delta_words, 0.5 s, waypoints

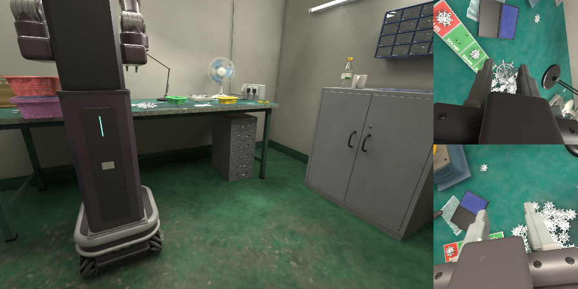R -618 -42 1531, -34 74 58, 92 14 37, 50. L -806 -41 1390, -6 82 57, 27 -54 80, 35. Base. Camera 963, 1 32 95, 100 -2 0

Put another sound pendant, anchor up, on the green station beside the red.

R right 17 down 10 near 15 tipnear 4 ccw 1 tipright 6 L right 1 down 13 near 2 tipnear 8 tipright 1 close 6 B500500500
